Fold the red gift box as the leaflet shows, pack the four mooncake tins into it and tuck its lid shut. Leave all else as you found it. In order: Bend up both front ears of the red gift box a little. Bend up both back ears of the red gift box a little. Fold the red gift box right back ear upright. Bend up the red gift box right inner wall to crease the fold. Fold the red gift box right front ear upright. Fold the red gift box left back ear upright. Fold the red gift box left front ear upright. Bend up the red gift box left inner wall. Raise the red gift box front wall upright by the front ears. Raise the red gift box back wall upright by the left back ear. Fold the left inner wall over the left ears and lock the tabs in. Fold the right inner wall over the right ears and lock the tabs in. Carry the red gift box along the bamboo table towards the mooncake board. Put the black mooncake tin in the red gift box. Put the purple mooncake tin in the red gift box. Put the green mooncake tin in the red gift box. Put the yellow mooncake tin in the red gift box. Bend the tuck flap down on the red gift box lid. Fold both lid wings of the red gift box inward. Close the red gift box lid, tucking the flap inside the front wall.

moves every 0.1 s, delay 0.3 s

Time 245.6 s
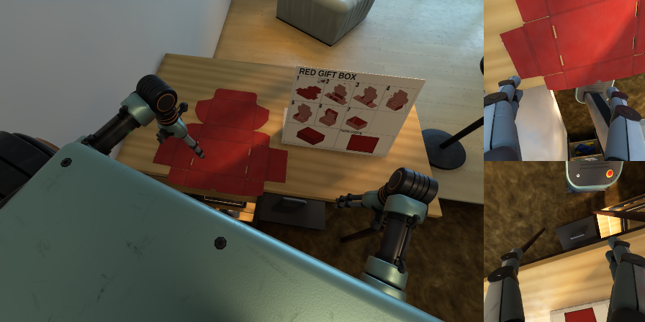C563 R597677291500600500410500543126t500425646i512574647m488574647e563628220 L452657341500600500590500457126t500575645i512426647m488426647e400608281 E526563

R500499499 L500499499
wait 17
R500499500t500501500i500499500m500499500 L501499499500503500500t500499500i500501500m500501500
R499497506502499501500t500509500i500491500m500491500 L508501504501516498500t500491500i500509500m500509500
R498495514504499503500t500512500i500488500m500488500 L515503510503529495500t500488500i500512500m500512500
R497494517505499503500t500511500i500489500m500489500 L519503512504535494500t500489500i500511500m500511500
R497493517505499503500t500508499i500490499m500490499 L519503512504537495500t500492500i500511500m500511500
R497493516505499503500t500507500i500489500m500489500 L519502511505537496500t500493500i500511500m500511500
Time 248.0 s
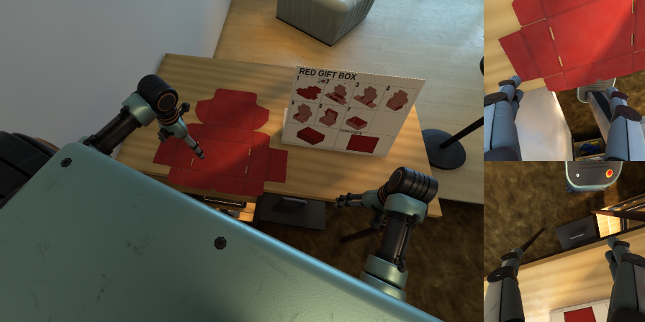C563 R597676292500600501410499543126t500427646i512571647m488571647e563628221 L454658342501600500585499447126t500573646i512429647m488429647e402609281 E526563

R497493516505499503500t500506500i500489500m500489500 L520502510506537496500t500494500i500511500m500511500
R497493516505499503500t500506500i500488500m500488500 L522501510506537496500t500494500i500511500m500511500
R497492515504499503500t500507500i500489497m500489497 L522501510507536496500t500494500i500511497m500511497
R496492516505498503500t500508499i500489492m500489492 L523500509508537496500t500493500i500511493m500511493
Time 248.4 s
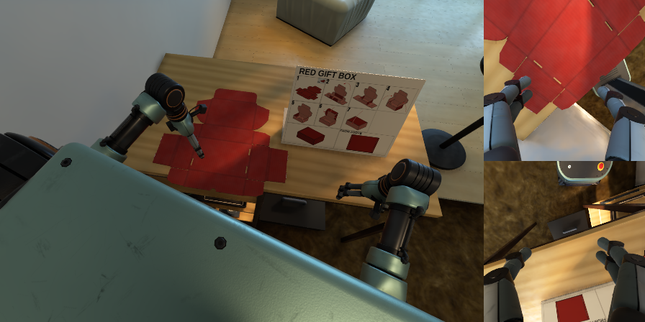C563 R595674300495600508409492541099t500440646i512556647m488556647e564628224 L462660347510599503545498411099t500560646i512443647m488443647e410615282 E526563

R496491517505498503500t500508500i500495496m500495496 L523500509508537496500t500492500i500505497m500505497
R496491516505499503500t500509497i500496494m500496494 L523499509509536496500t500491498i500505494m500505494
R497491516505499503500t500509494 L524499508510537497500t500491494
R496491514504499503500t500506497i500498499m500498499 L524499507510536497500t500492493i500501498m500501498
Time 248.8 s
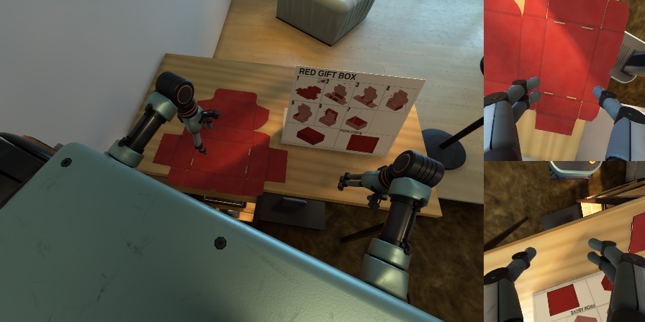C563 R593670308490598515409485538076t500448646i512542644m488542644e565627229 L472660352519598505490507401078t500553646i512458644m488458644e419619283 E526563

R496490515504499503500t500512501i500491497m500491497 L525498507511535497500t500493501i500506498m500506498
R496490515505499503500t500502497i500500499m500500499 L526497507512536497500t500501500i500500499m500500499
R496490515505499503500t500506498i500496499m500496499 L526496507512536497500t500497499i500502500m500502500
R496489515505499503500t500496497i500505501m500505501 L526496506513536497500t500490496i500505499m500505499
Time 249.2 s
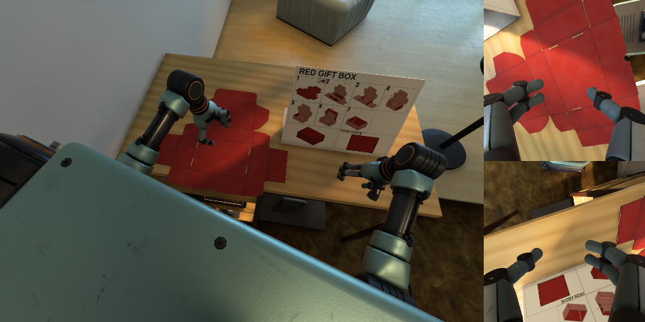C563 R591667316485597521409478535062t500459641i512538639m488538639e566625233 L483661356527596506441521422062t500541641i512462639m488462639e429622285 E526563

R496488515505498503500t500497497i500503501m500503501 L527495506514536497500t500499496i500499500m500499500
R496488514505498503500 L528494505514535498500t500502497i500497500m500497500
R496489513504499503500 L528494504514534498500
R496489514504499503500 L529493504515534498500
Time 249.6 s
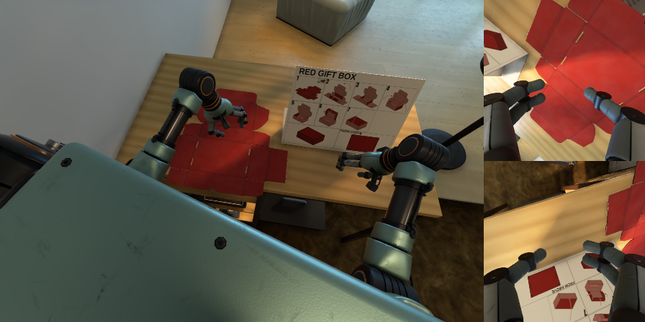C563 R589663323480594527410472532053t500464640i512534638m488534638e567624236 L494660360534594506412535469055t500537640i512465638m488465638e439624287 E526563

R496489513504499503500 L527493503515532498500i500499500m500499500
R498493507503499502500 L516495501509520499500
L504497500503507499500
hold
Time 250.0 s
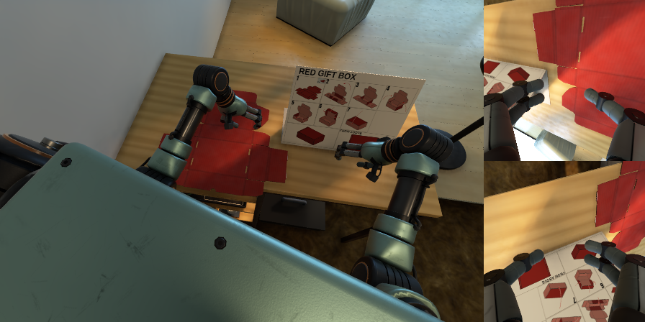C563 R587658330475591533410466528059t500461637i512537639m488537639e569622240 L507657362541591506411538525058t500538637i512463638m488463638e449624289 E526563

hold
hold
R500499499
L500499498
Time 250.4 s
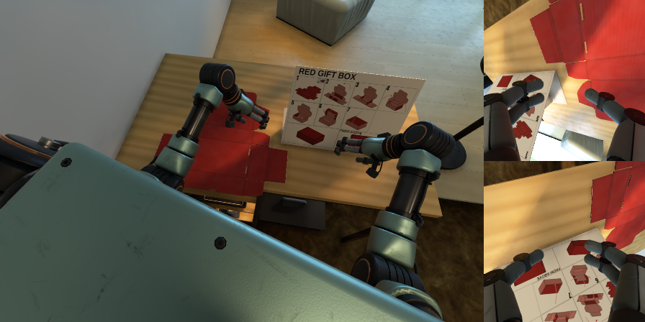C563 R587656332473590535411463526059t500461637i512537639m488537639e569622241 L511656363543590506418537544059t500539637i512462638m488462638e452624290 E526563

R500498499
hold
hold
hold
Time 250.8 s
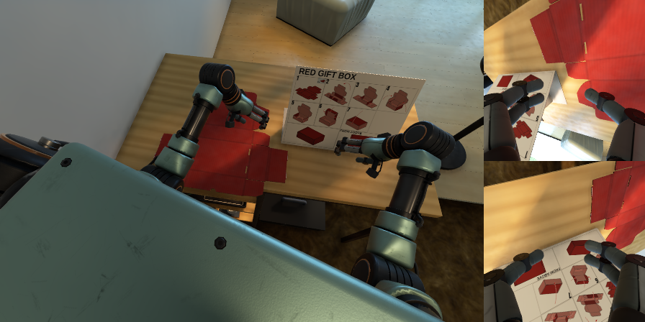C563 R587656332474590535411463527059t500461637i512537639m488537639e569622241 L511656363543590506418537544059t500539637i512462638m488462638e452624290 E526563

B498503503
B492512511
B484525521
R494497498 B477537531
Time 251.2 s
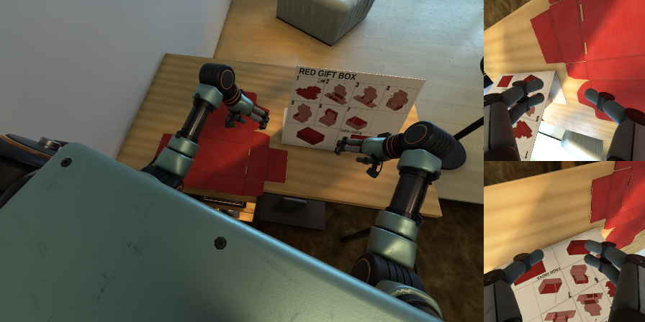C563 R587656332474590535411463526059t500461637i512537639m488537639e569622241 L511656363543590506418537544059t500539637i512462638m488462638e452624290 E526563

B472544539
B468548543
B468548542
B471544539
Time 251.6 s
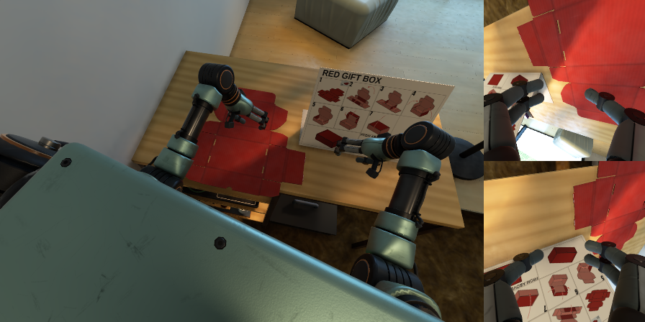C563 R585656331473590535411463526059t500461637i512537639m488537639e569622240 L510656362543590506418536544059t500539637i512462638m488462638e453624290 E526563

L505498498 B477535532
B484525523
B492512512
hold
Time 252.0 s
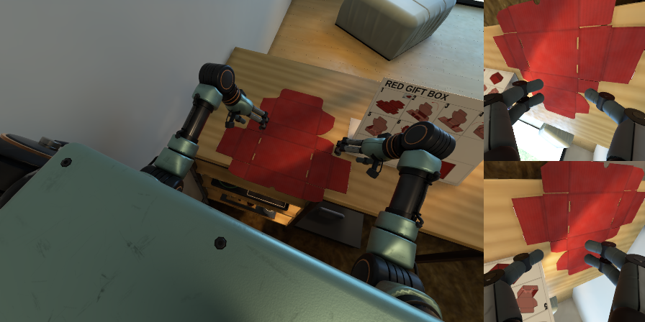C563 R588655332474590535411464527059t500461637i512537639m488537639e574622240 L512656363544590506418537544059t500539637i512462638m488462638e457624290 E526563

hold
hold
hold
hold
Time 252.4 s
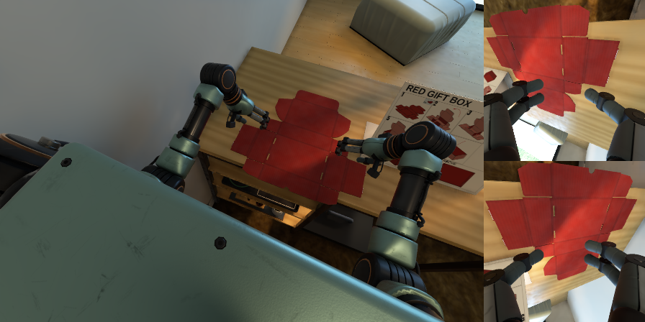C563 R588656332474590535411464527059t500461637i512537639m488537639e571622241 L512656363544590506418537544059t500539637i512462638m488462638e454624290 E526563

hold
hold
hold
hold
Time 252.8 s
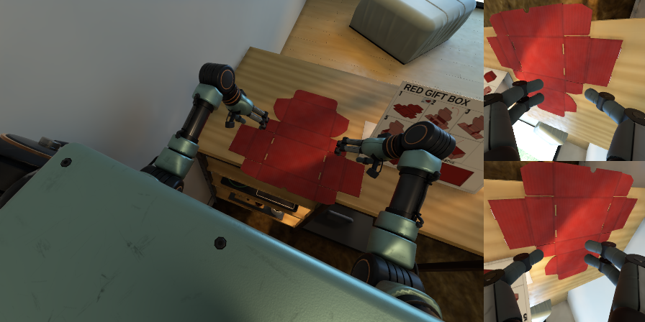C563 R587656332474590535411463526059t500461637i512537639m488537639e569622241 L511656363543590506418537544059t500539637i512462638m488462638e452624289 E526563

hold
E490498
E465493
E435486
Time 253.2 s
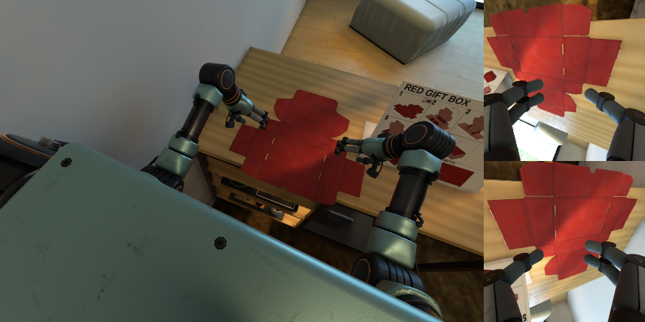C563 R587656332473590535411463527059t500461637i512537639m488537639e569622241 L511656363543590506418537544059t500539637i512462638m488462638e452624290 E526563

E413481
E414481
E435486
hold
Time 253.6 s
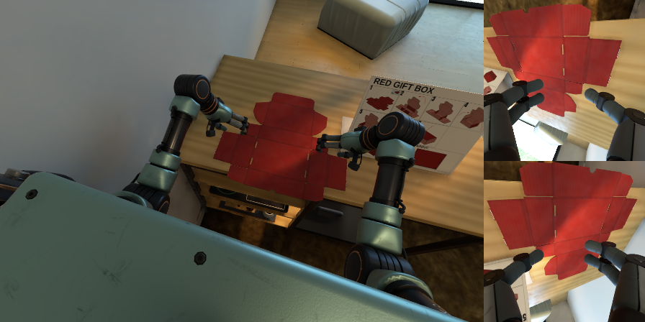C561 R568657344468590530408464511059t500461637i512537639m488537639e567622252 L488657362542590514412537529059t500539637i512462638m488462638e443624280 E516561

hold
hold
hold
hold
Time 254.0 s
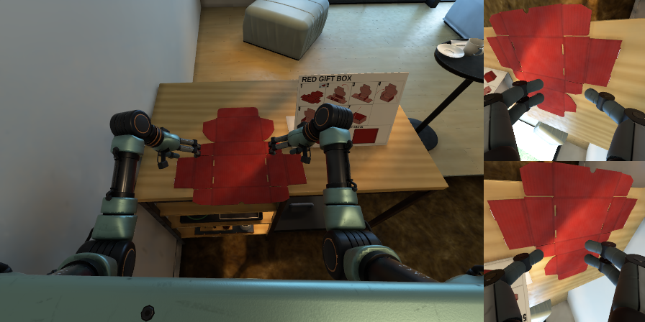C558 R536658357461590520408463486059t500461637i512537639m488537639e558624267 L454658352537590524407537504059t500539637i512462638m488462638e432626261 E500557

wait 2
R500501499 L500502499
R500508499e500508501 L500508499e500508501
R500516498e500517501 L500516498e500517501
R500522499e500521501 L500522499e500521501
R500524500e500520501 L500523500e501520501
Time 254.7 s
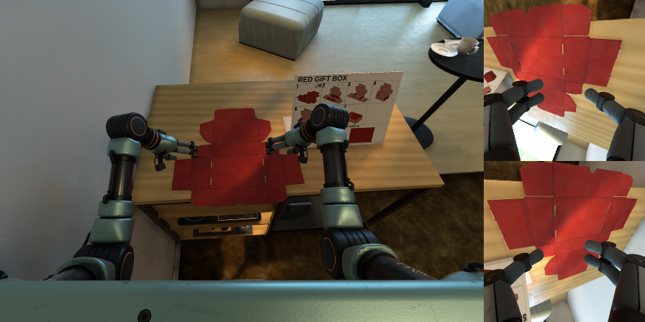C557 R534658357461590520408463485059t500461637i512537639m488537639e558624268 L453658352536590525407537503059t500539637i512462638m488462638e432626260 E500557

R500523499e500520501 L500522499e501520501
R500518498e500519501 L501519499e501519501
R500517498e500519501 L501518499e500520501
R501517499e500519502 L500517499e500520502
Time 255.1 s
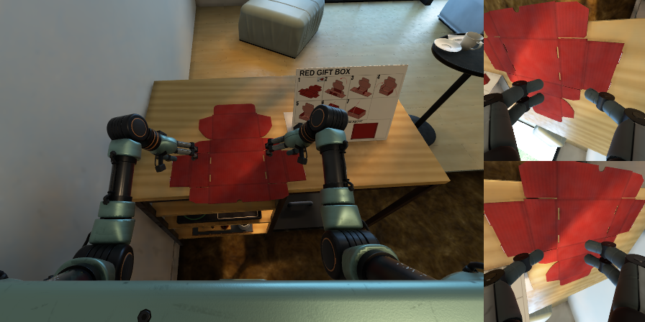C557 R534660357461590520408463485059t500461637i512537639m488537639e558624268 L452659352536590524407537503059t500539637i512462638m488462638e432626260 E500557

R501514500e500519503 L500513499e499520503
R500506500e500512503 L500506499e500512503
L500500499
hold
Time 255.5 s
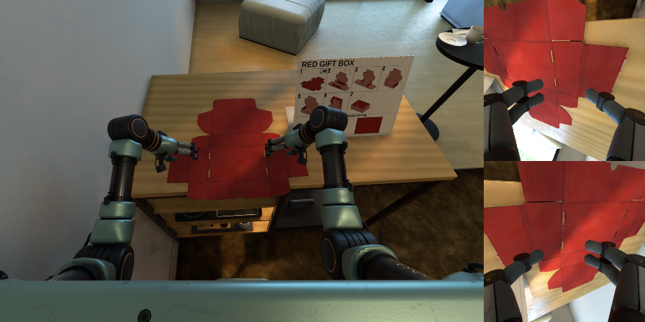C557 R534659357461590520408463485059t500461637i512537639m488537639e558624268 L453659352536590525407537503059t500539637i512462638m488462638e432626260 E500557

hold
hold
R505511501 L504511502
R509522503 L509521504
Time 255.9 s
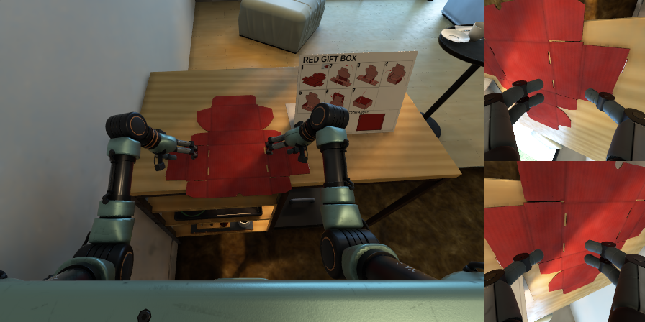C557 R534658357461590520408464485059t500461637i512537639m488537639e558623268 L453658352536590525407537503059t500539637i512462638m488462638e432626260 E500557

R510525503500501500500 L511524505
R509523503 L509524505
R506519501 L505520502
R502515500 L501516499
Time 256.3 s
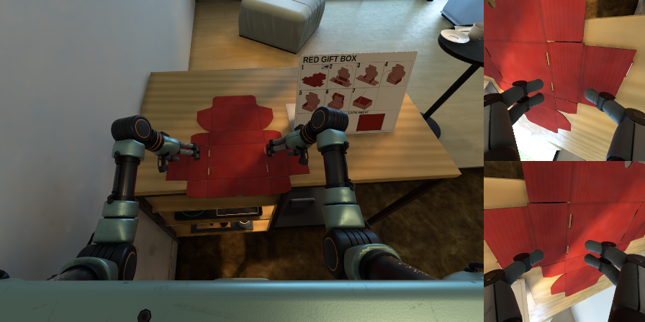C557 R536663358461590520408464485059t500461637i512537639m488537639e560624268 L455663353537590524407537503059t500539637i512462638m488462638e434626261 E500557

R499512499 L500512498
R500510499 L501510499
R503507498500501500500 L504506503500501500500
R507506497499502500500 L509505507499503500500
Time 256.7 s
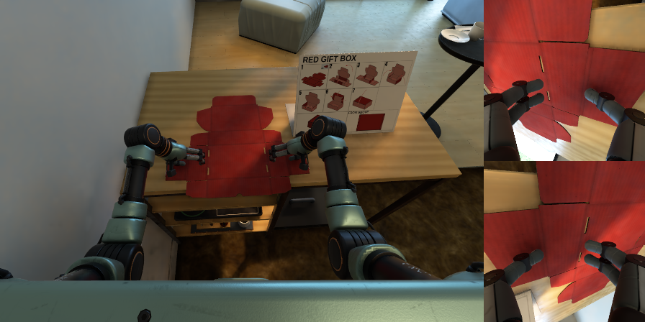C557 R538672359461590520408463486059t500461637i512537639m488537639e561624268 L457672354536590524407537503059t500539637i512462638m488462638e437626260 E500557

R510505497499503501500 L513505510499504499500t500503502
R512504497499504501500t500495503 L514504512500504499500t500504503
R512504497499504501500t500494503 L514504510500503499500t500505503
R510503497t500492503 L512503508500503498500
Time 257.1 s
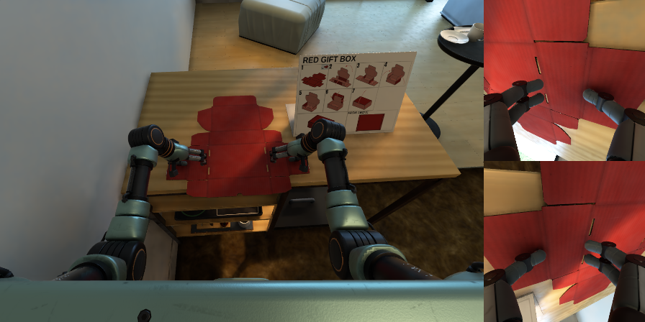C557 R540674360462590521408464487055t500465636i512537639m488537639e563624269 L458674357536590524407535505056t500536636i512462638m488462638e439626264 E500557

R505498498499501500500t500491503 L507499502t500505503
R500492497498501500500t500490503 L502493496499501499500
R499487488495501498500t500491502 L499488485495500502500t500504502
R501486476491501495500t500496500 L497486474490499505500t500501500
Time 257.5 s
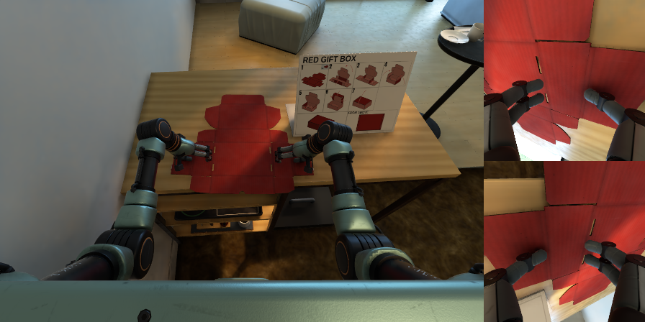C557 R545674360463590523407464491054t500466636i512537639m488537639e566625267 L462673361536590523407535510058t500538636i512462638m488462638e442623269 E500557

R502492467487501493500t500503499 L496491467487499507500t500498499
R502499464485500492500t500505499 L496499464486500508500
R502504464484500492500 L496504464485500508500t500498499
R503504467486501492500t500502499 L497505468486499508500
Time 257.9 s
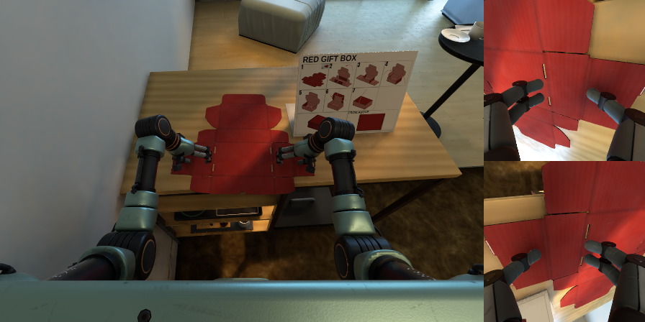C558 R545669353467593516406467495064t500456639i512537639m488537639e564625264 L462669354533593515406532507063t500542639i512462638m488462638e443624265 E500557

R502502479491501495500 L498502479491499505500
L499500492497500502500
hold
hold
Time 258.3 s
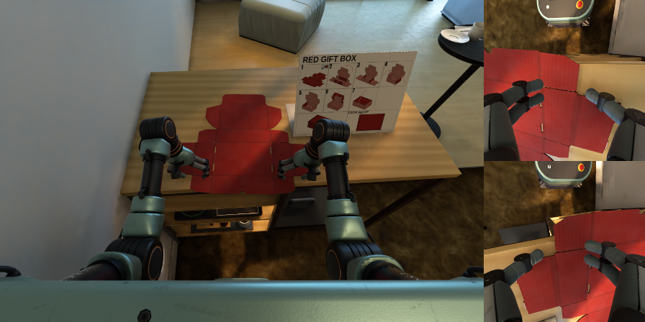C557 R546671338478598496402479502059t500461638i512537639m488537639e560626262 L460671339522598495402522500060t500539638i512462638m488462638e447625263 E500557

R499500499
hold
R500499499
hold
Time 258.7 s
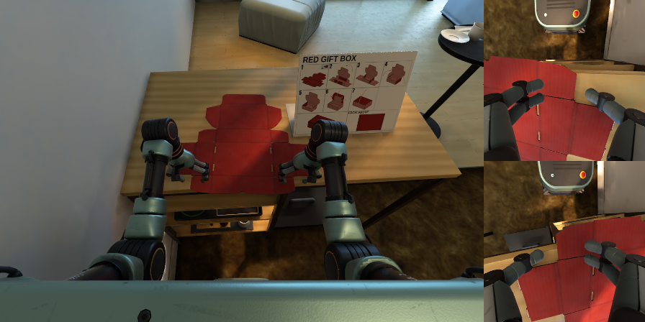C557 R547671336480598493402480503059t500461637i512537639m488537639e559626262 L460671337520598492402520500060t500539638i512462638m488462638e448626263 E500557

R500500499t500506495i500492492m500492492 L500500499t500494494i500508492m500508492
R499502499t500512492i500489492m500489492 L499502500t500488492i500512492m500512492
R499504499t500511493i500490493m500490493 L499504500i500511494m500511494
R499504500i500493498m500493498 L499504500i500507498m500507498
R499504500t500503499 L499504500t500497499
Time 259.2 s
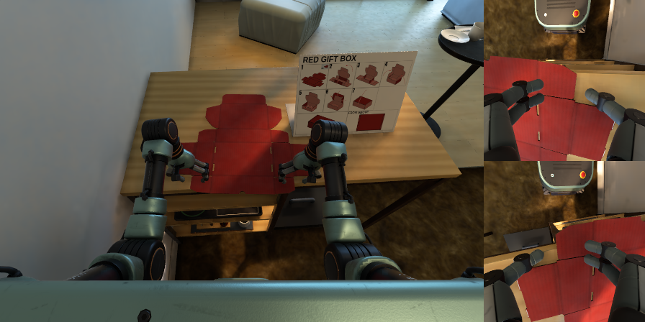C557 R547671336480598493402480503056t500462636i512535637m488535637e559626261 L460671337520598492402520500057t500538637i512464637m488464637e448625263 E500557

R498503500t500502500 L498503500t500498500
R499506499t500496503 L499506499t500501502
R500510499t500502501 L500510499t500498500
R500512499t500502500 L500512499
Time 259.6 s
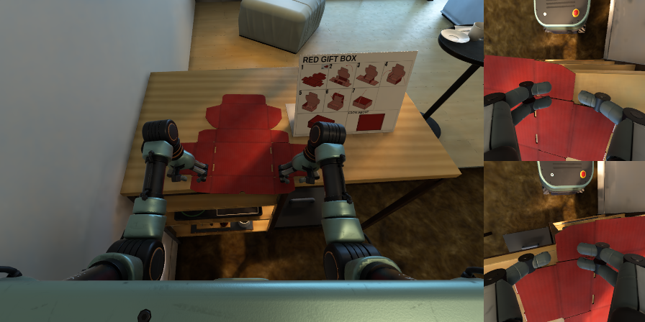C557 R546673336480598493402480503035t500473629i512525631m488525631e559626261 L459673338520598492402520500035t500527629i512475631m488475631e447625263 E500557

R500510499 L500510499
R500507499t500502499 L500507499
hold
Lt500500501
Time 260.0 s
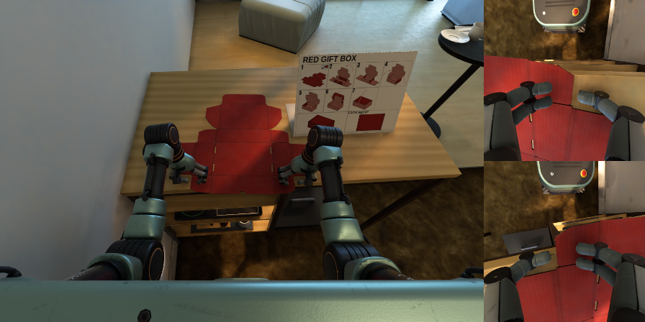C557 R546677337480598493402480503033t500474631i512524631m488524631e559626261 L459677338520598492402520500033t500526630i512476631m488476631e447626263 E500557

hold
Rt500499502
Lt500500502
hold
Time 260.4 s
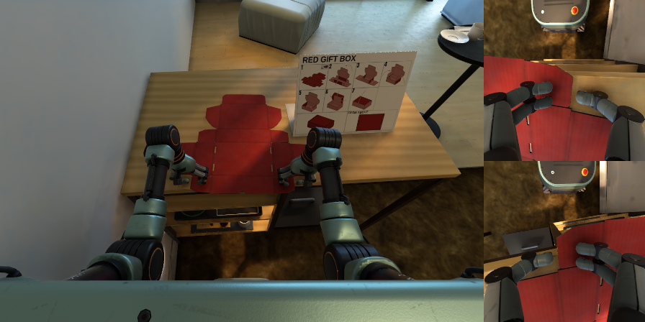C557 R546679337480598493402480503030t500476628i512524631m488524631e559626262 L459679338519598493402519500031t500524628i512476631m488476631e447626263 E500557

R497502499t500499503 L503502499
R494501499 L506501499
R491501499 L509501499t500501502
R490501499t500499503 L510501499t500501502
R492499498500500502500 L508499499500501498500
R494496498501500504500t500500502 L505496498500501496500
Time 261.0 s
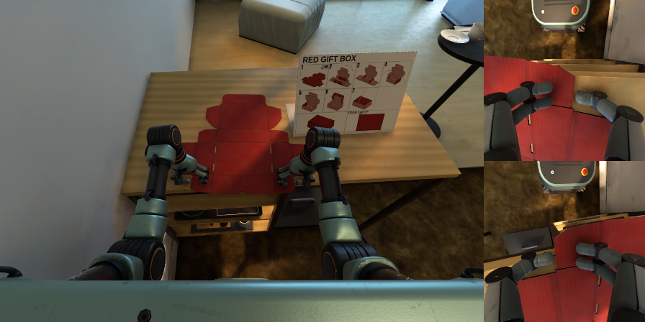C557 R545678337480598493402481503031t500476629i512524631m488524631e558626262 L460678338519598493402519500031t500524629i512476631m488476631e448626263 E500557

R496494498501500505500t500502500 L504493498501500494500
R496490498502500507500t500504499 L504490499502499493500t500496500
R495486498503500508500t500505498 L504486499503499492500t500494499
R494483498504500509500t500507497 L506482498504500491500t500493497
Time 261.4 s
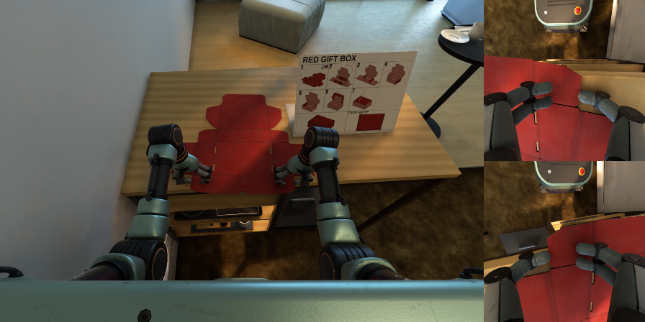C557 R543677337478597494402478503035t500471632i512524631m488524631e557626261 L462677338522597493402522500036t500529632i512476631m488476631e449625263 E500557

R491481499504500511500t500509496 L509481497504500489500t500491496
R489482499504500512500t500510496 L512482498504500488500t500490496
R486483499503500512500t500511495 L515484498503501488500t500489496
R483485499502500513500t500511496 L517486499501501487500t500489497
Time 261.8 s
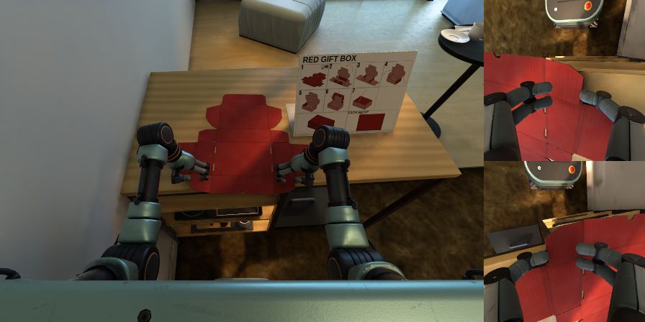C557 R542671337468595499405468502037t500469632i512524631m488524631e560627259 L463671338532595498405532501038t500531633i512476631m488476631e445627261 E500557

R489495499500500508500 L511495499499500492500t500492499
R501508499499500497500t500503501 L499508499499500502500
R508515499498500491500t500500503 L492516499499500509500t500501503
R508519499497500489500t500497505 L492519499497500511500t500504505
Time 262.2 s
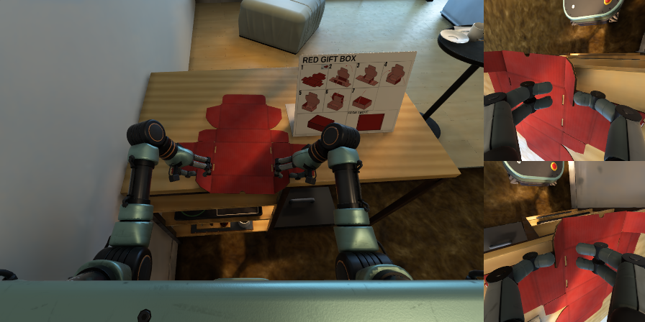C557 R537664337453588503412453500026t500480625i512524631m488524631e565628258 L468664338547588501412547503026t500520626i512476631m488476631e441627260 E500557

R508518499496500491500t500495507 L493518499496500509500t500506507
R510514499497500495500t500494508 L491515499497500505500t500506507
R511505509501500495500t500495507 L490506510501500505500t500505506
R512493527507500492500t500497503 L490492528507500508500
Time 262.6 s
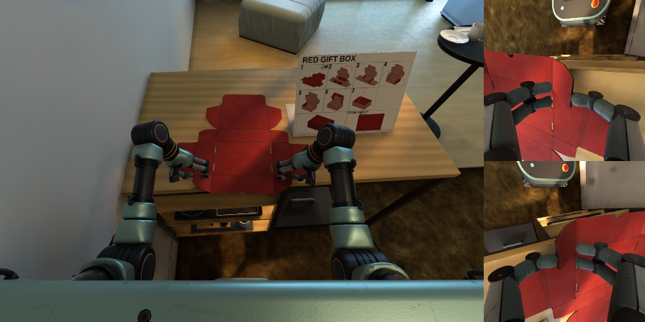C557 R542669338465594500406465502025t500481624i512524631m488524631e563628259 L463669339535594499406535501026t500519625i512476631m488476631e443627261 E500557

R510488541511500492500t500499500 L492487541511500508500t500501500
R505494546512500495500t500500498 L496494546513499504500t500500498
R502498549513500497500 L499499549514499502500
R501499549514501498500 L501500549514500501500
